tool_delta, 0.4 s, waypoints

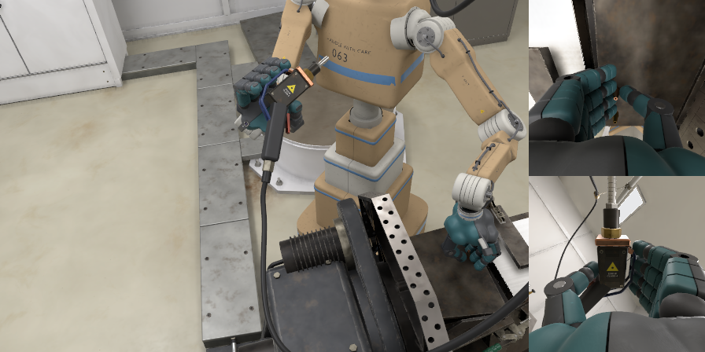R -34 602 881, 33 -73 -59, -57 -66 49, 55, tips 0 -44 180, 43 37 183, 14 37 183, -14 37 183, -43 37 183. L 441 1170 840, 14 99 2, -98 14 -14, 4, tips 0 19 180, 43 -11 183, 14 -11 183, -14 -11 183, -43 -11 183. Camera 2017, -8 69 72, 99 11 0

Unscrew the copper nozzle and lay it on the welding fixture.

R500501502498501499485t500528495i500490498m500488497r500488497l500490498 L500500503500500500496t500496499i500501499m500503499r500503499l500502499
